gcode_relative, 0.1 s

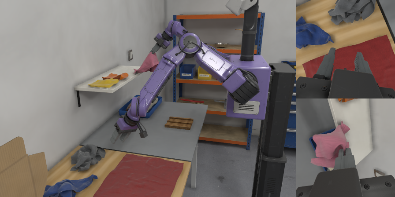R 605 -270 487, 68 1 -73, 73 -6 68, 2. L 593 374 189, 55 -8 -83, -47 -85 -23, 45. Base. Camera 148 1323 732, 28 -90 -32, -96 -29 -3

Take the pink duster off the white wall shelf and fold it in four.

T1 G91 G1 X-10.9 Y11.4 Z-3.9 A0.5 B2.4 C0.7 S0.0
